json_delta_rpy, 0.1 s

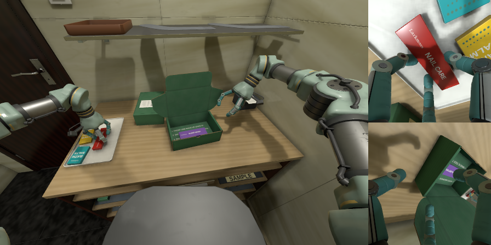R 614 -218 129, -16 49 -86, -25 82 51, 86, tips 0 -51 146, 44 26 146, -44 25 146. L 525 419 26, 0 0 -100, -16 99 0, 45, tips 0 35 146, 23 -17 145, -23 -16 145. Base. Head 0 43. Camera 110 1 518, 73 0 -69, 0 -100 0

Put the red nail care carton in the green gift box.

{"left": {"position": {"x": 0.1, "y": -0.1, "z": 13.5}, "grip": 0.21}}
